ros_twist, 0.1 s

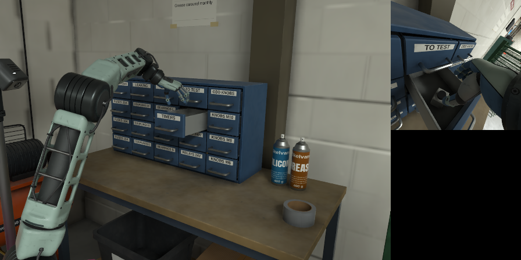R 695 428 1192, 25 26 -93, 94 -31 17, 57, tips 13 5 105, 18 75 105, 3 74 105, -11 74 102, -23 76 92. Camera 542 -834 1363, 17 96 -22, 98 -17 2

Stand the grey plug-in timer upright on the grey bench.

twist: {linear: {x: 0.005, y: 0.002, z: -0.024}, angular: {x: 0.00, y: 0.00, z: 0.00}}
gripper: {position: 0.057}
thumb: {thumb_x: 0.000, thumb_y: 0.000, thumb_z: 0.000}
index: {index_x: 0.000, index_y: 0.000, index_z: 0.000}
middle: {middle_x: 0.000, middle_y: 0.000, middle_z: 0.000}
ring: {ring_x: 0.000, ring_y: 0.000, ring_z: 0.000}
little: {little_x: 0.000, little_y: 0.000, little_z: 0.000}
